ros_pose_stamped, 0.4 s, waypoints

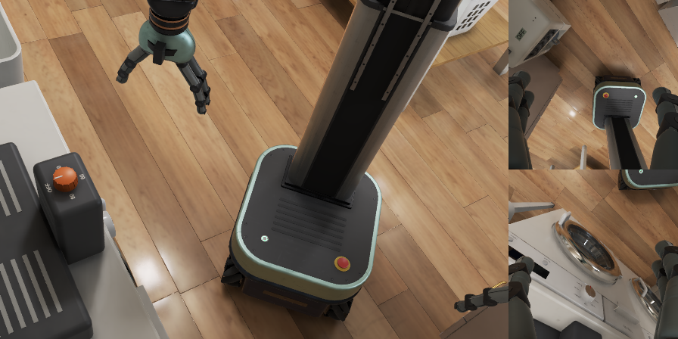R 332 -400 941, 0 0 -100, 0 100 0, 126, tips 0 -75 146, 12 74 147, -12 74 147. L 545 237 921, 0 0 -100, 0 -100 0, 126, tips 0 75 145, 12 -74 147, -12 -74 147. Camera 987 -205 1674, -60 0 -80, -25 95 18
right_pose: {position: {x: 0.3325, y: -0.3995, z: 0.9408}, orientation: {x: 0.000, y: -1.000, z: 0.000, w: 0.001}}
right_gripper: {position: 0.1261}
right_thumb: {thumb_x: 0.0000, thumb_y: -0.0749, thumb_z: 0.1456}
right_index: {index_x: 0.0115, index_y: 0.0736, index_z: 0.1468}
right_middle: {middle_x: -0.0115, middle_y: 0.0736, middle_z: 0.1468}
left_pose: {position: {x: 0.5446, y: 0.2369, z: 0.9212}, orientation: {x: -1.000, y: 0.000, z: 0.000, w: 0.000}}
left_gripper: {position: 0.1261}
left_thumb: {thumb_x: 0.0000, thumb_y: 0.0752, thumb_z: 0.1454}
left_index: {index_x: 0.0115, index_y: -0.0741, index_z: 0.1465}
left_middle: {middle_x: -0.0115, middle_y: -0.0741, middle_z: 0.1465}

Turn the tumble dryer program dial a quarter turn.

right_pose: {position: {x: 0.3385, y: -0.4008, z: 0.9334}, orientation: {x: -0.004, y: -1.000, z: -0.006, w: -0.022}}
right_gripper: {position: 0.1090}
right_thumb: {thumb_x: 0.0000, thumb_y: -0.0626, thumb_z: 0.1456}
right_index: {index_x: 0.0115, index_y: 0.0614, index_z: 0.1468}
right_middle: {middle_x: -0.0115, middle_y: 0.0614, middle_z: 0.1468}
left_pose: {position: {x: 0.5448, y: 0.2366, z: 0.9214}, orientation: {x: -1.000, y: 0.000, z: 0.000, w: 0.000}}
